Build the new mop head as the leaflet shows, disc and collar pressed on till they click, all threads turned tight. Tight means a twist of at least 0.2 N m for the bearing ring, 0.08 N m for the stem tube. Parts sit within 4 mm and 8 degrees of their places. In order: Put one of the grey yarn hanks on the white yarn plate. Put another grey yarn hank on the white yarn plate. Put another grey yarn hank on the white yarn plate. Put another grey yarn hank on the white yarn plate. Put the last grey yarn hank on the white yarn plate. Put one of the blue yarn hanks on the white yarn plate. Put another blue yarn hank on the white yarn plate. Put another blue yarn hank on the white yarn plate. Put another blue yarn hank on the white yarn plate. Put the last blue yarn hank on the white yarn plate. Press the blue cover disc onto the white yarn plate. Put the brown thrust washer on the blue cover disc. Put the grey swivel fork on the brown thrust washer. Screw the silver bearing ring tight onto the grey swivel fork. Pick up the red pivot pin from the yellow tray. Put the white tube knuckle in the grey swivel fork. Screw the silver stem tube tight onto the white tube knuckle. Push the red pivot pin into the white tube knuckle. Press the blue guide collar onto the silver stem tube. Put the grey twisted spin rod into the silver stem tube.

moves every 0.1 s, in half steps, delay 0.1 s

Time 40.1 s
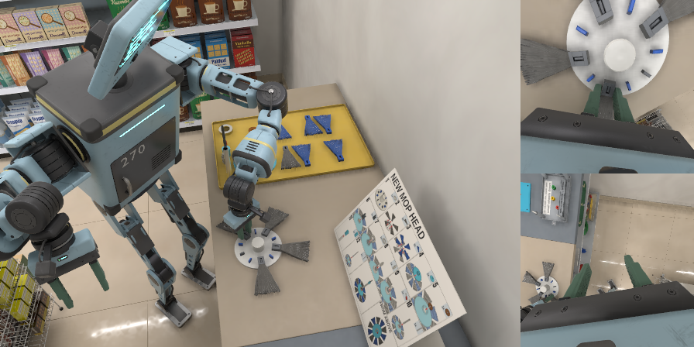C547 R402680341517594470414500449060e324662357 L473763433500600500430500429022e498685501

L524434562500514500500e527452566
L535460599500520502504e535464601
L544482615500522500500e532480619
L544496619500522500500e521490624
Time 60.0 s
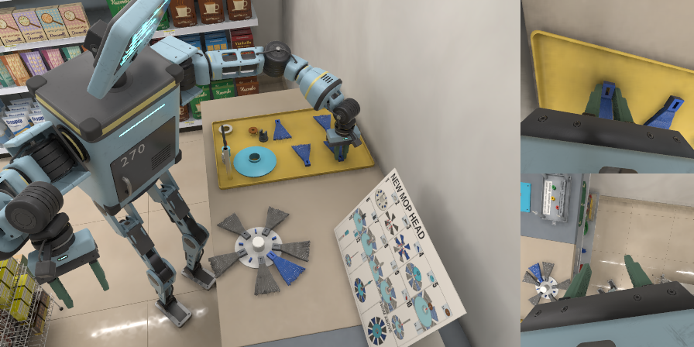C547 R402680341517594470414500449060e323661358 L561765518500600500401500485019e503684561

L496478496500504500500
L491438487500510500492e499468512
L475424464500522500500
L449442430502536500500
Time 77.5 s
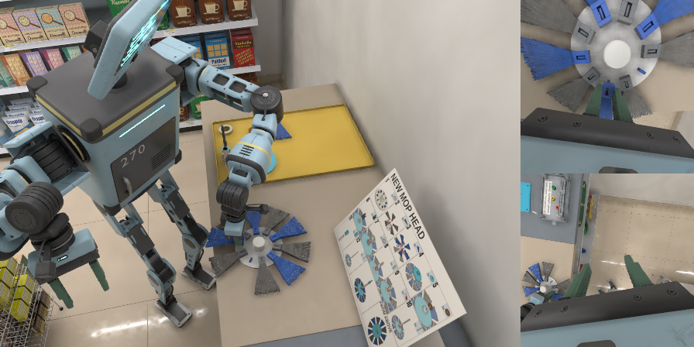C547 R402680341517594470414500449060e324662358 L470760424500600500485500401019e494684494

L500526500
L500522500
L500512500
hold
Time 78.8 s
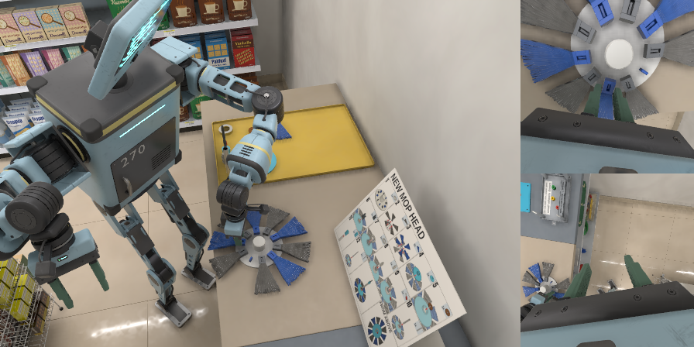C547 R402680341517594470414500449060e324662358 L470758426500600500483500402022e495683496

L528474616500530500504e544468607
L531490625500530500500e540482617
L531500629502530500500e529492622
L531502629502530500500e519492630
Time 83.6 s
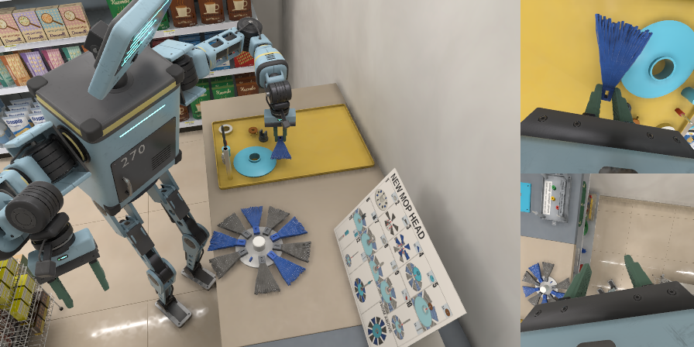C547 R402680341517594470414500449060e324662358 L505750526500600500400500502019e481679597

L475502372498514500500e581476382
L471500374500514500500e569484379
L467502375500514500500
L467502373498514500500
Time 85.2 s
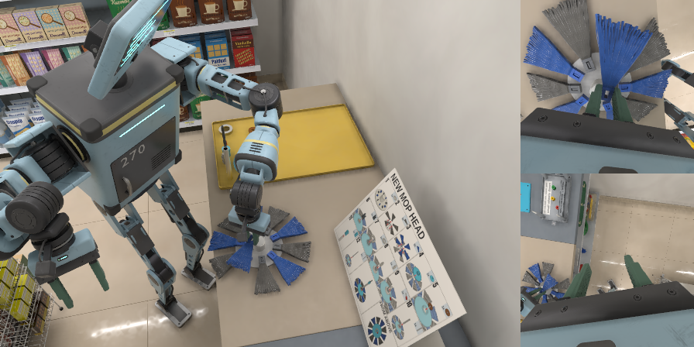C547 R402680341517594470414500449060e324661358 L479753416499600500409499542019e492680490

L496514478
hold
L504500502
L502500500500502500500
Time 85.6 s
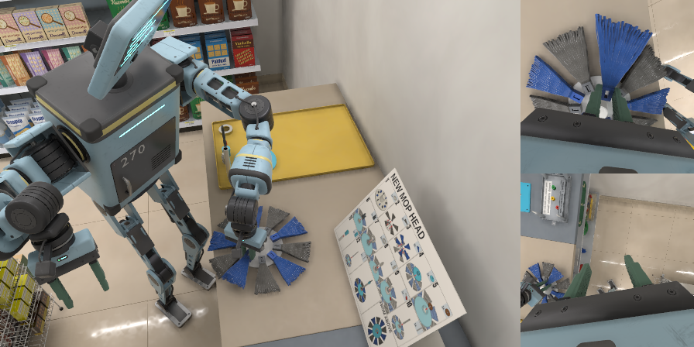C547 R402680341517594470414500449060e324661358 L477756409500600500410500544019e486683483

hold
L500500500500500500500
L502508502
L504522504502500498500
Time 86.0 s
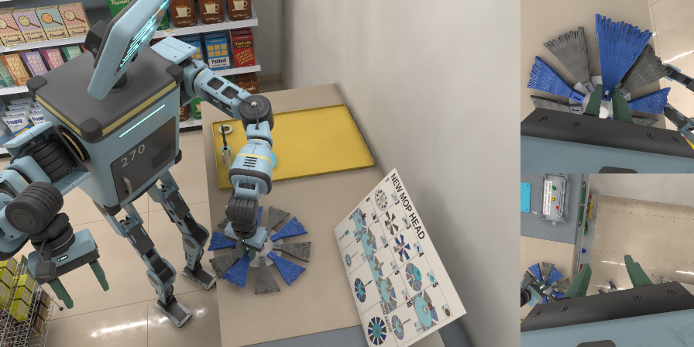C547 R402680341517594470414500449060e324662358 L478756408500600500411500545019e486683483

L506530504
L502528502
L502524502
L500522502
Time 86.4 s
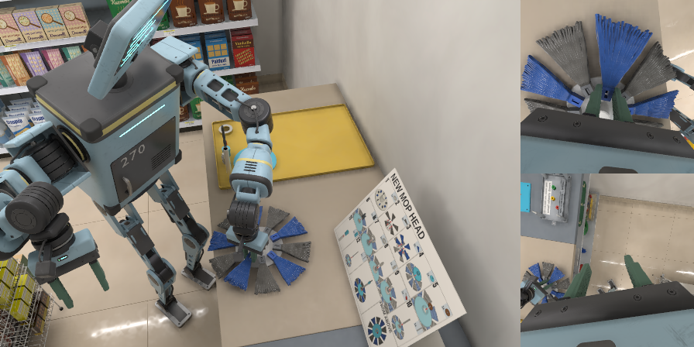C547 R402680341517594470414500449060e324662358 L478762409501600501410500545019e486686482

L500516500
hold
hold
hold
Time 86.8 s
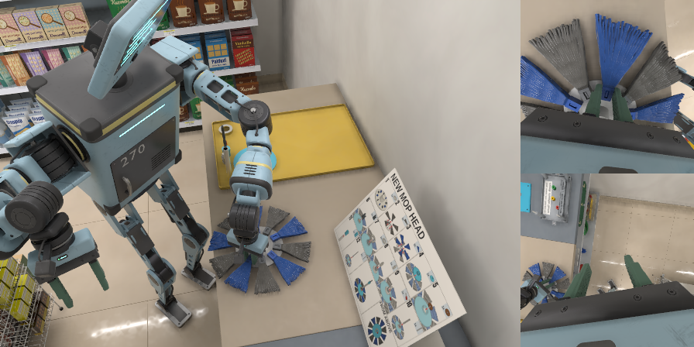C547 R402680341517594470414500449060e323661358 L478764409501600501410500545019e485688482

L500504500500500500510
L500504500500500500503
L500502498
L498494496
L498476498
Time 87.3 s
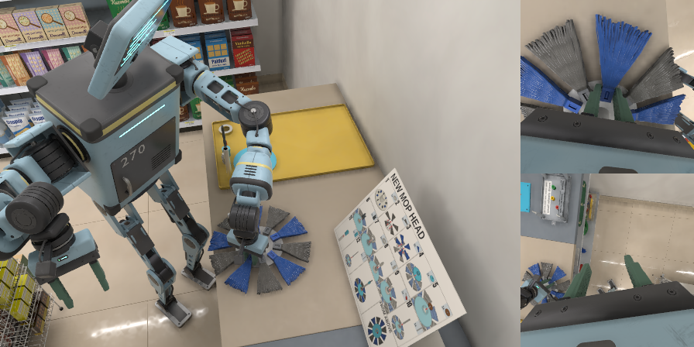C547 R402680341517594470414500449060e324662358 L478765409501600501410500545022e485688482

L498452500
L500430500
L502418500
L500432500
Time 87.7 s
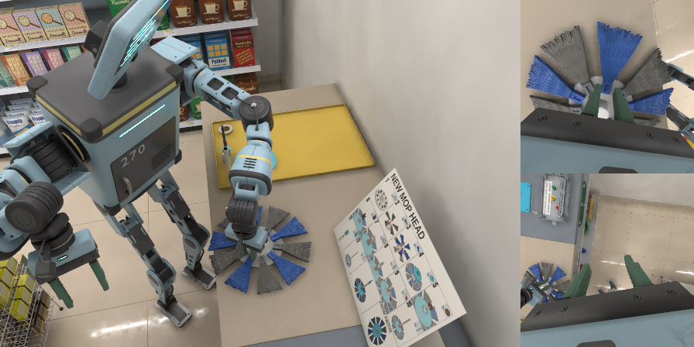C547 R402680341517594470414500449060e324662358 L478755409501600500411501545022e486683483

L500468500
hold
hold
L500500500
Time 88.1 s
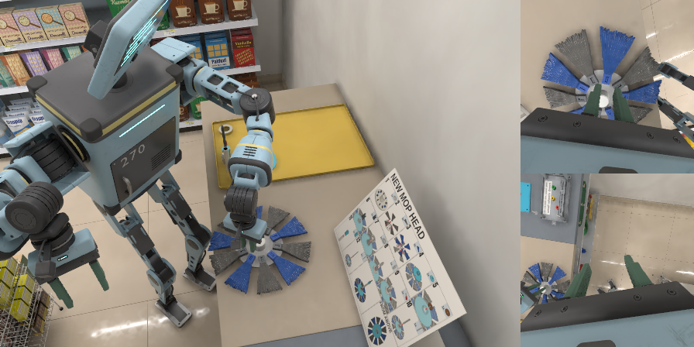C547 R402680341517594470414500449060e324662358 L478746409501600500410500545022e487678484

B500499502
B499496508
B499491517
B498485526
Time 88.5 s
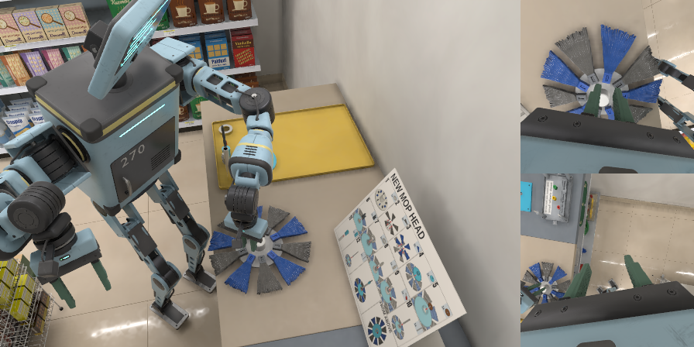C547 R404680341518594471415500448060e324662357 L479746410501600500410500543022e487678484

B498480533
B498476541
B498473548
B498470554
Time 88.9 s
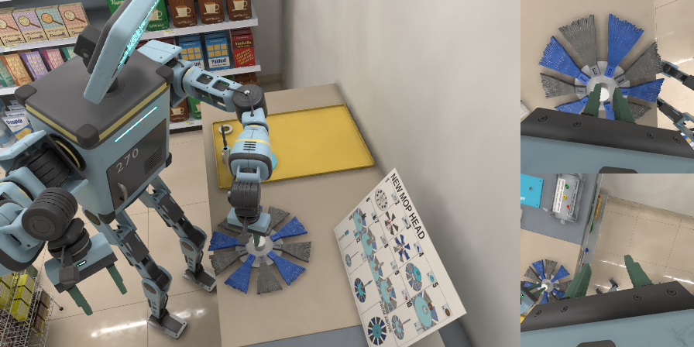C547 R414680338521594473421500439060e332662346 L481746414501600500406500533022e482678489

B498467558
B497465561
B497464564
B498463565
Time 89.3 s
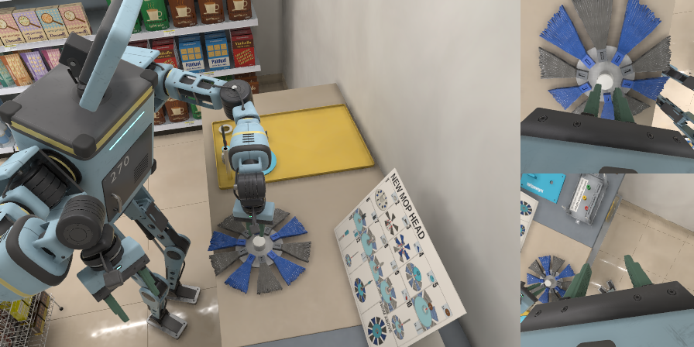C547 R432680335525594477433500426060e350661329 L484746423501600501401500515022e472678496

B498463565
B498464563
B498465561
B498467558
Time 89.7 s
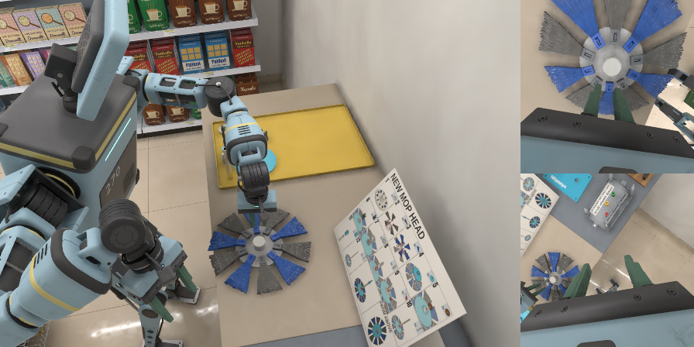C547 R452680336529594482449500414060e372661314 L486746432500600501400500496022e459678502

B498470553
B498474547
B498478540
B498482532
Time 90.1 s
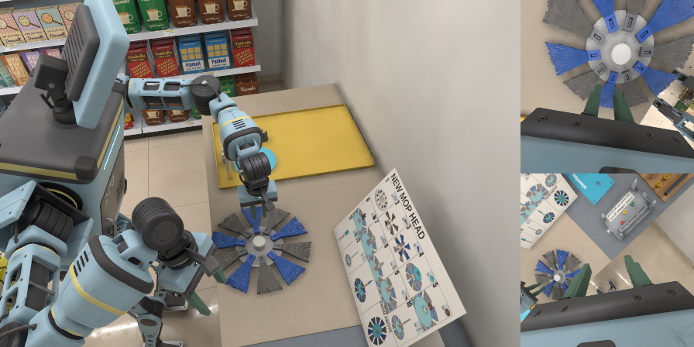C547 R467680339532594487463500407060e393661305 L486746439500600501402500480022e448678504

B498486524
B499491516
B500496507
hold
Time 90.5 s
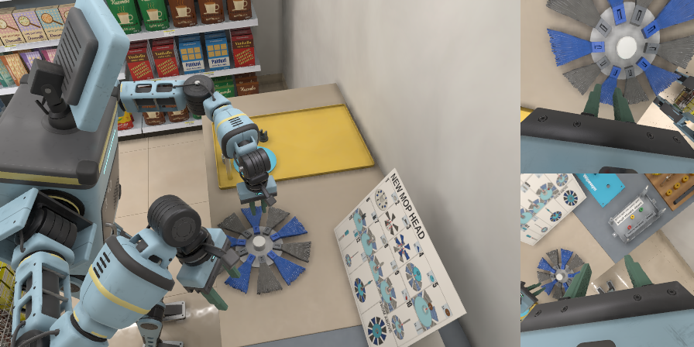C547 R473680341533594489469500405060e403661302 L485746443500600501403500474022e443678505

hold
hold
hold
hold
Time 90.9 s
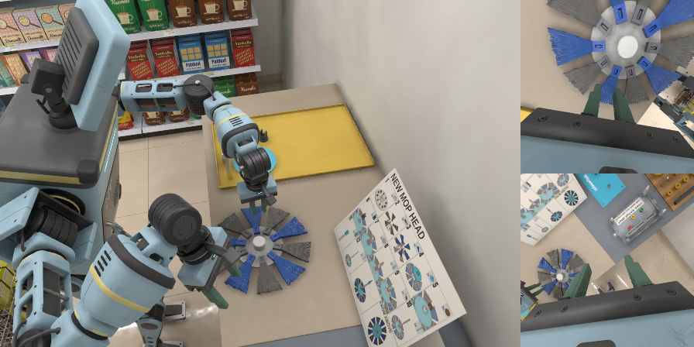C547 R473680342533594489469500405060e404661302 L485746443500600501403500474022e443678505

hold
hold
L506500555500482500500
L514500607500466500500
L519500632500460500500
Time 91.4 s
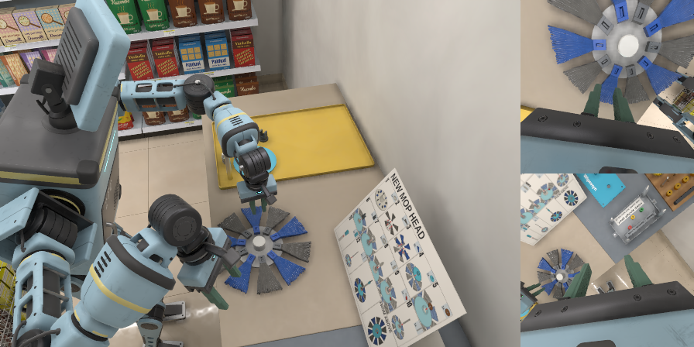C547 R473680341533594489469500405060e404662302 L486746447500600501405500469022e442678508

L517502630500460500538
L515500627500460500500
L513500625500460500500
L507500625500458500500
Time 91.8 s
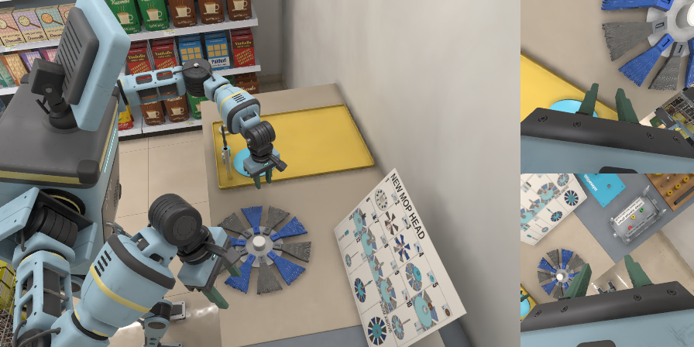C547 R473680342533594489469500405060e404662302 L489747475500600500418500442039e438677530

L495502626500458500500
L475502623500458500500e447490588
L458508615500460500500e442490586
L457534591500464500500
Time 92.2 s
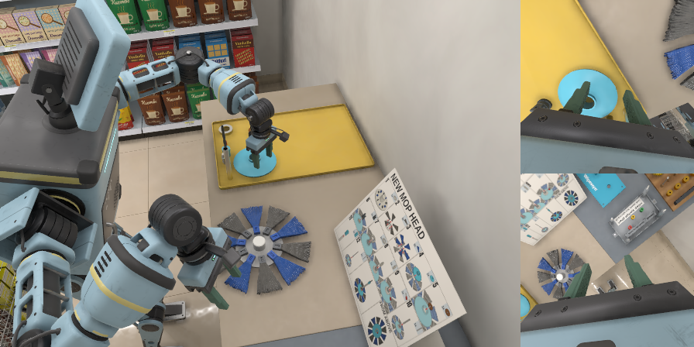C547 R473680342533594489469500405060e404662302 L487747503500600500441500419060e428676549

L467556564500468502500
L482542533500482502500
L495514510
hold
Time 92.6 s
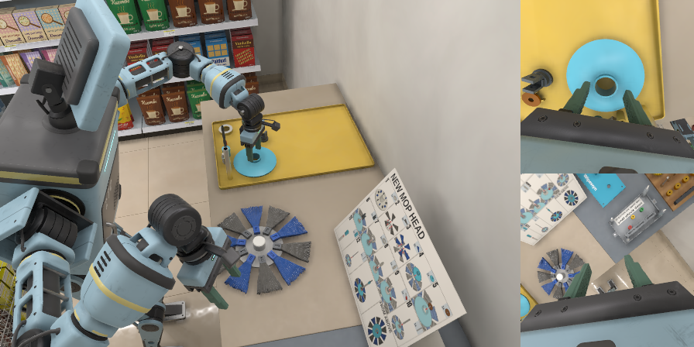C547 R473680342533594489469500405060e404662302 L480755517500600500460500408060e420679560

hold
L498512502502498500500
L498524504
L498526504
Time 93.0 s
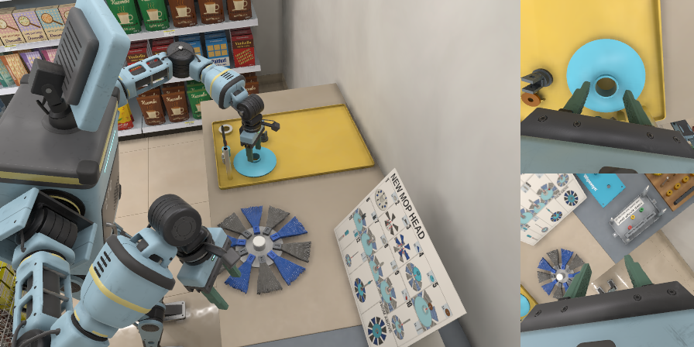C547 R473680342533594489469500405060e404662302 L480756517500600500461500408060e420679560

L500522502
L500512500
L500504498500500500479
hold
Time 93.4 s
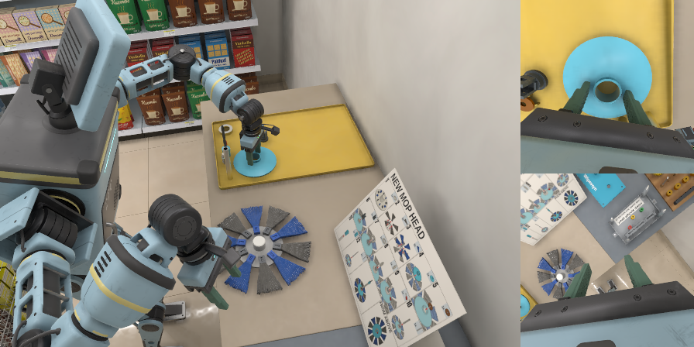C547 R473680342533594489469500405060e404662302 L480761518500600501461501408060e420681559

L500500500
hold
L500496500
L500468500500500500492
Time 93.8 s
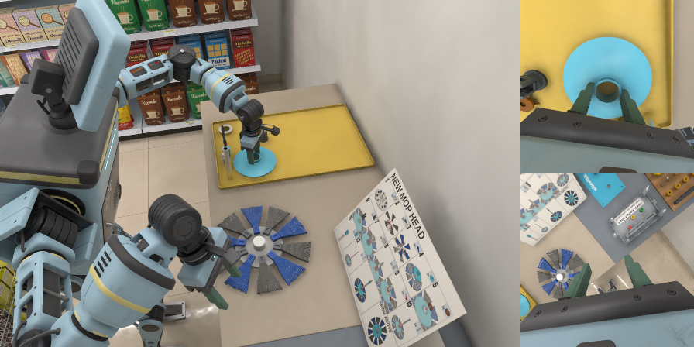C547 R473680342533594489469500405060e404662302 L480761518500600501461501408047e420681559

L504438494
L522428472
L540438445500498500500
L556462420
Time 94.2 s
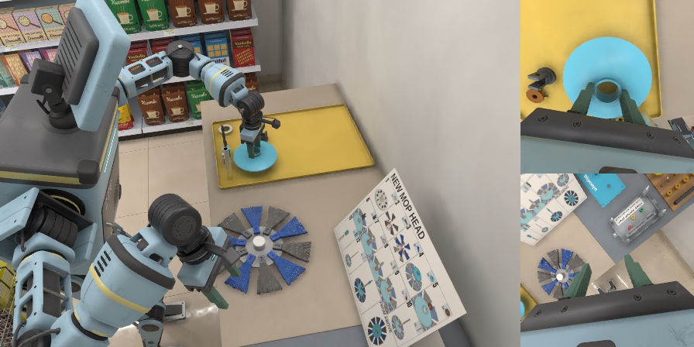C547 R473680342533594489469500405060e404662302 L481750516500600500461500408047e421677558

L557486404500498500500e560494412
L544498393500498500500e555498410
L528498388
L512502385500498500500
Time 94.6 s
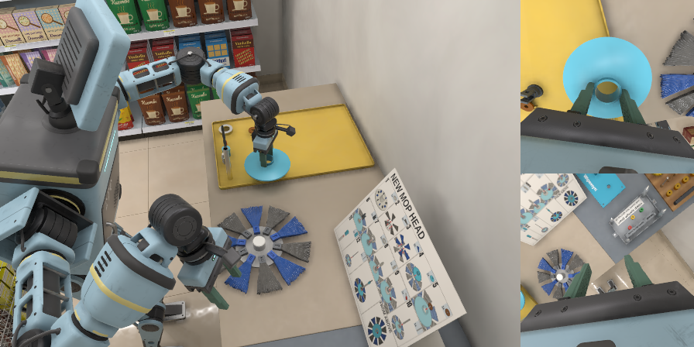C547 R473680342533594489469500405060e404661302 L493745496500600500463500407047e433675541

L506498384
L502500384500498500500
L500502384498496500500
L502512386
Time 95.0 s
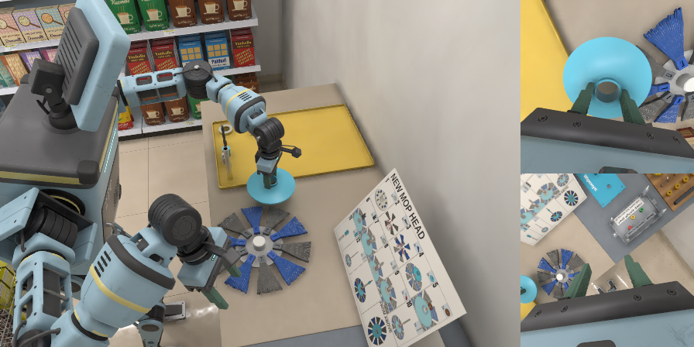C547 R473680342533594489469500405060e404662302 L495745470499600501464500407046e440677522

L501522398
L500518440
L501504482
hold
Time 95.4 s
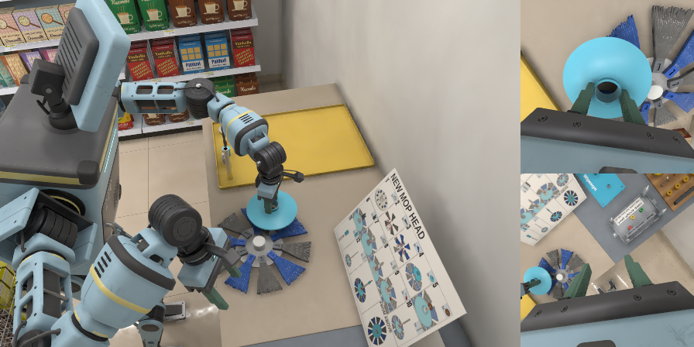C547 R473681341533594489469500405060e404662302 L495749450499600500465500406046e443681504

L500500502
L496500494
L483500463
L469500430502500498500
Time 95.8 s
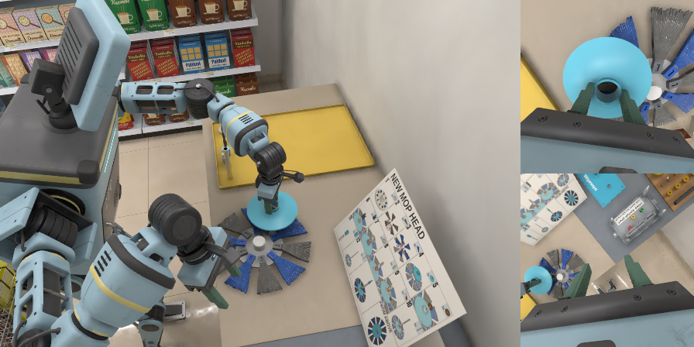C547 R473680342533594489469500405060e404662302 L495749449500600500465500406046e442681504

L460502411
L460504411
L467510425500498498500
L474518444
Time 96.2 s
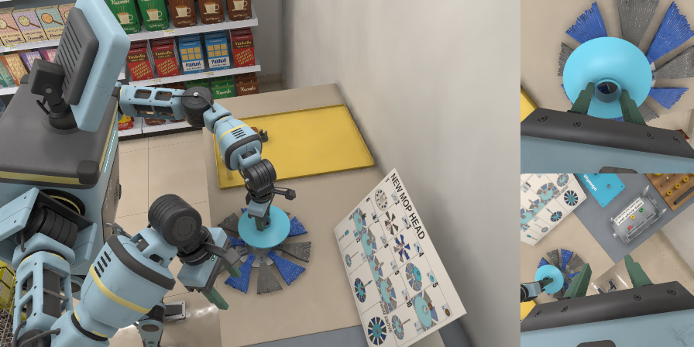C547 R473680342533594489469500405060e404662302 L488749432501600501465501406046e442681492

L486524469
L495526490
L500526500
L500524502
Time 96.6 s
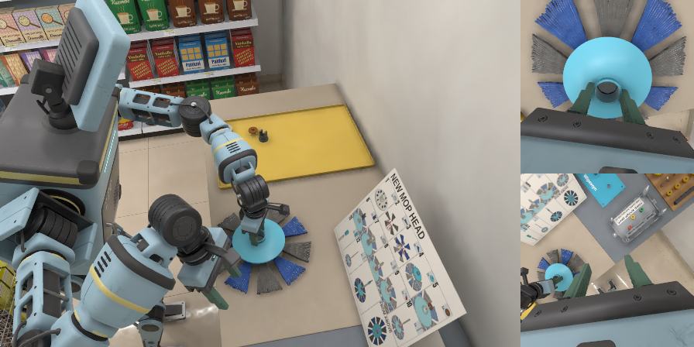C547 R473680342533594489469500405060e404662302 L484754424502600501466501406047e441684485

L500512500
hold
L500502500
hold
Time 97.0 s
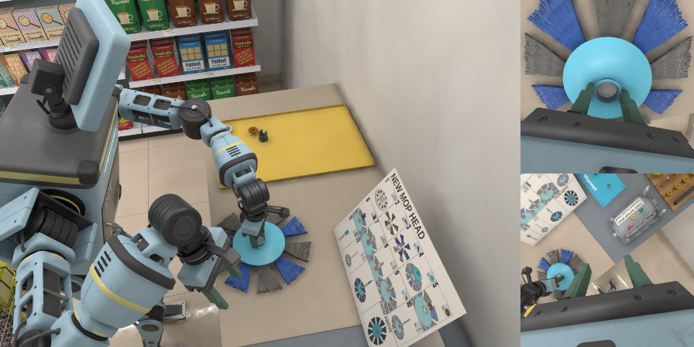C547 R473680342533594489469500405060e404662302 L484757424501600501466501406046e440686485

hold
L500510500
L500520500
L500530500
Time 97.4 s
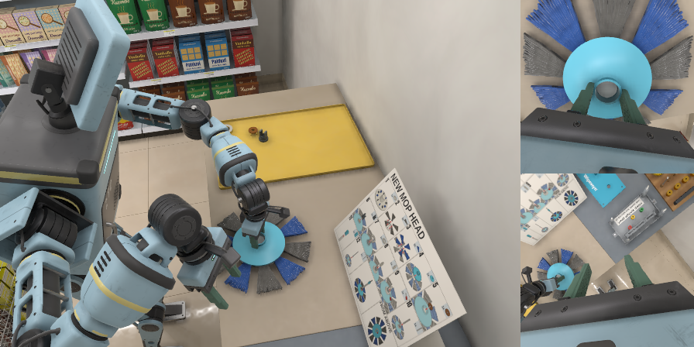C547 R473680342533594489469500405060e404662302 L484757424501600500466501406046e440686485

L500538500
L500540502
L500538500
hold
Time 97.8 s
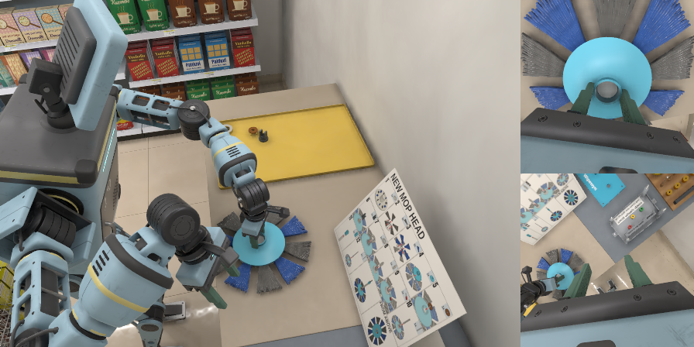C547 R473680342533594489469500405060e404661302 L484757424501600500466501406046e440686484

L500534500
L500514500
L500496500
L500490500
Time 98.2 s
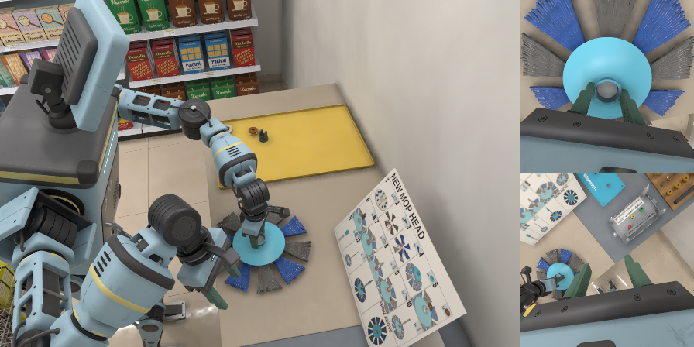C547 R473681342532594489469500405060e404662302 L484757424501600500466501406046e440686485

hold
hold
hold
hold
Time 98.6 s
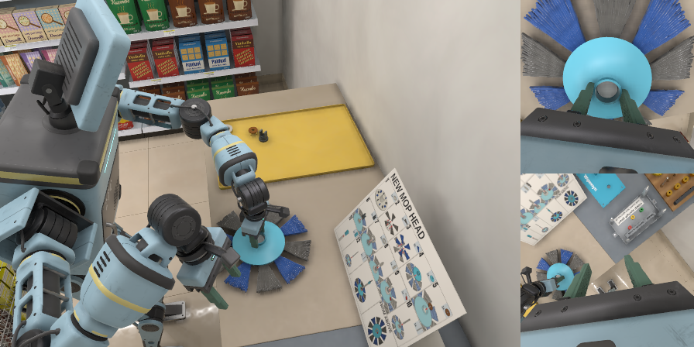C547 R473680342533594489469500405060e404662302 L484756424502600501466501406046e441685485

L500506500
L500510500
hold
L500504500500500500511
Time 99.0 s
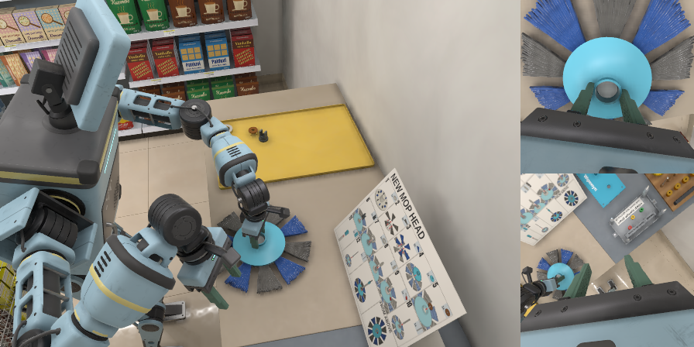C547 R473680342533594489469500405060e404662302 L485757424501600500466501406046e440686485

hold
L498502500502500500500
hold
L500498502
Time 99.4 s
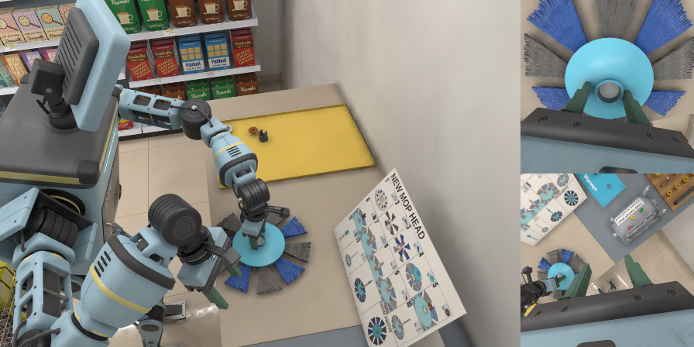C547 R473680342533594489469500405060e404662302 L485757424501600501466501406057e440686485

L501466516500504500500
L503434536500508500500
L507444575500512500500e512454581
L508476611500516500500
